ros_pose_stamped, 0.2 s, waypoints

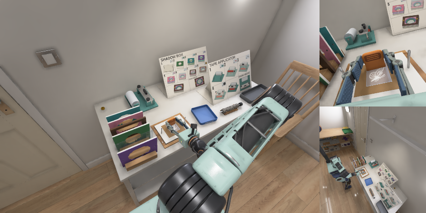R 436 -238 64, 97 2 -24, 2 -100 0, 57. Base. Head -29 46. Camera -9 97 767, 61 -33 -72, -48 -88 0
pose: {position: {x: 0.4357, y: -0.2377, z: 0.0637}, orientation: {x: -0.788, y: -0.008, z: -0.615, w: 0.005}}
gripper: {position: 0.0572}
base: {forward: 0.0000, left: 0.0000, turn_left: 0.000}
head: {pan: -0.500, tilt: 0.799}

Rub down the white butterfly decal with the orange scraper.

pose: {position: {x: 0.4177, y: -0.2395, z: 0.0597}, orientation: {x: -0.793, y: -0.006, z: -0.609, w: 0.004}}
gripper: {position: 0.0451}
base: {forward: 0.0000, left: 0.0001, turn_left: 0.000}
